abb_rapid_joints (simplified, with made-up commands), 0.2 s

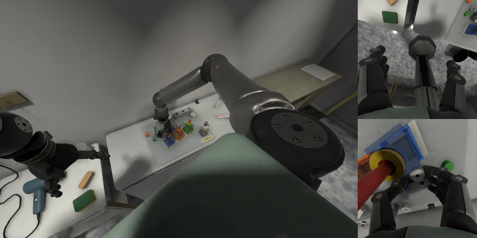R joints 82 37 -122 88 -52 -8 78, 516 -249 57, 4 0 -100, 45 89 2, 46, tips 0 -33 145, 23 31 146, 0 31 147, -23 31 146. L joints 122 33 -107 131 -73 20 -83, 391 124 381, 0 0 -100, 0 -100 0, 126, tips 0 76 145, 23 -74 147, 0 -74 147, -23 -74 147. Torso joints 884. Base. Head -39 53. Camera 113 -47 802, 46 -38 -80, -63 -78 0
T_ROB_R: MoveAbsJ [81.5,36.8,-121.6,88.5,-51.8,-7.7,78.4], v10, fine, tool0;
T_ROB_R: g_MoveTo 46.3;
T_ROB_R: Set_thumb [0.0,-33.0,145.1];
T_ROB_R: Set_index [23.0,31.3,146.5];
T_ROB_R: Set_middle [0.0,31.0,146.6];
T_ROB_R: Set_ring [-23.0,31.0,146.3];
T_ROB_L: MoveAbsJ [121.9,33.3,-107.2,131.4,-73.2,20.4,-82.9], v10, fine, tool0;
T_ROB_L: g_MoveTo 126.1;
T_ROB_L: Set_thumb [0.0,75.7,144.9];
T_ROB_L: Set_index [23.0,-74.1,146.5];
T_ROB_L: Set_middle [0.0,-74.1,146.5];
T_ROB_L: Set_ring [-23.0,-74.1,146.5];
Set_torso [884.1];
Set_base [0.0,0.0,0.0];
Set_head [-38.9,53.1];

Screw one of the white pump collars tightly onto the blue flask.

T_ROB_R: MoveAbsJ [80.6,36.1,-121.8,87.0,-51.2,-7.5,77.6], v30, fine, tool0;
T_ROB_R: g_MoveTo 46.6;
T_ROB_R: Set_thumb [0.0,-32.9,145.3];
T_ROB_R: Set_index [23.0,30.8,146.7];
T_ROB_R: Set_middle [0.0,31.3,146.6];
T_ROB_R: Set_ring [-23.0,30.9,146.4];
Set_base [-0.1,-0.2,0.0];
